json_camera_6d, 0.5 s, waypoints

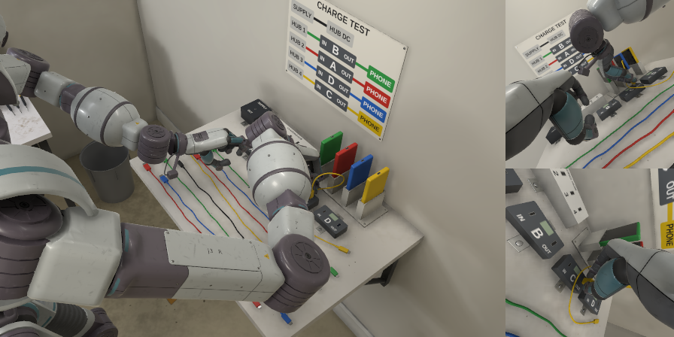R 167 63 1347, 26 92 29, 76 -38 53, 0, tips 22 45 153, 24 75 155, 9 54 83. L -53 -30 1377, 53 41 74, -76 61 21, 13, tips 24 -35 133, 26 -82 135, 8 -54 93. Base. Camera 1882, 0 -69 -73
{"right": {"position": [0.167, 0.063, 1.347], "rotation": [-0.598, -0.080, 0.798, 0.759, -0.377, 0.531], "gripper": 0.000, "thumb": [0.022, 0.045, 0.153], "index": [0.024, 0.075, 0.155], "middle": [0.009, 0.054, 0.083]}, "left": {"position": [-0.053, -0.030, 1.377], "rotation": [0.363, 0.679, -0.638, -0.764, 0.609, 0.213], "gripper": 0.013, "thumb": [0.024, -0.035, 0.133], "index": [0.026, -0.082, 0.135], "middle": [0.008, -0.054, 0.093]}, "base": [0.000, 0.000, 0.000]}

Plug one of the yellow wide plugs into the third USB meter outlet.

{"right": {"position": [0.165, 0.070, 1.350], "rotation": [-0.571, -0.097, 0.815, 0.788, -0.341, 0.512], "gripper": 0.000, "thumb": [0.024, 0.062, 0.147], "index": [0.027, 0.055, 0.148], "middle": [0.009, 0.054, 0.083]}, "left": {"position": [-0.053, -0.030, 1.377], "rotation": [0.363, 0.679, -0.638, -0.764, 0.609, 0.213], "gripper": 0.013, "thumb": [0.024, -0.034, 0.133], "index": [0.026, -0.082, 0.136], "middle": [0.008, -0.054, 0.093]}, "base": [0.000, 0.000, 0.000]}
